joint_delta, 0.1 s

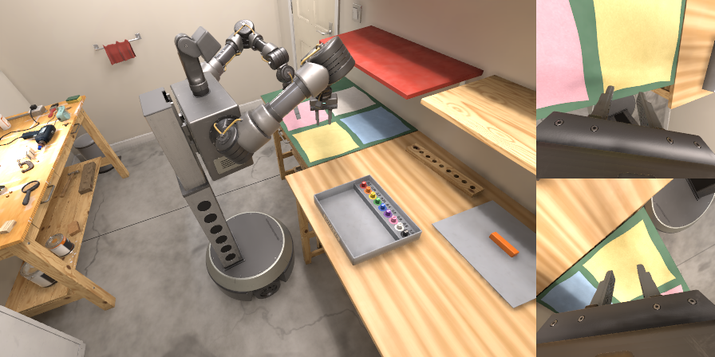R joints 121 13 -117 104 -64 25 -58, 502 -107 174, 0 0 -100, -85 52 0, 40. L joints 110 29 -116 116 -44 9 -25, 480 91 116, 2 -41 -91, -41 -84 37, 40. Torso joints 663. Base. Camera -57 -968 860, 20 69 -70, 89 -42 -16

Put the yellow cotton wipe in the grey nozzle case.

R485502507495490489584500 L496486503479485513554500 B500500500
